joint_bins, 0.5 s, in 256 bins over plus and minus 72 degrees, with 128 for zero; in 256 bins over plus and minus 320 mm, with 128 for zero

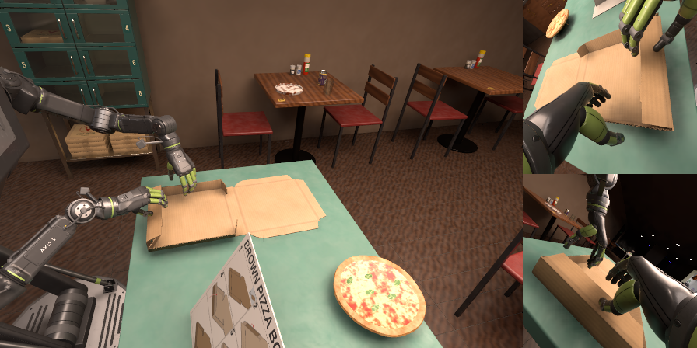R joints 6 24 -43 119 -15 -41 38, 447 -19 80, 52 25 -82, 74 35 58, 37, tips 15 20 124, 21 72 125, 4 72 125, -12 73 122, -28 75 109. L joints 47 27 -47 85 58 -76 -16, 518 117 60, -12 13 -98, -56 81 18, 78, tips 14 -2 124, 21 -95 125, 4 -95 125, -12 -90 122, -27 -90 109. Torso joints 455. Base. Camera 598 -790 742, 21 79 -58, 97 -22 4

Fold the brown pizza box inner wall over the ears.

128 128 128 128 128 128 128 148 128 130 128 128 128 128 128 128 128 128 128 128 128 128 128 128 128 128 129 128 127 128 208 128 128 128 128 128 128 128 128 128 128 128 128 128 128 128 128 128 128 128
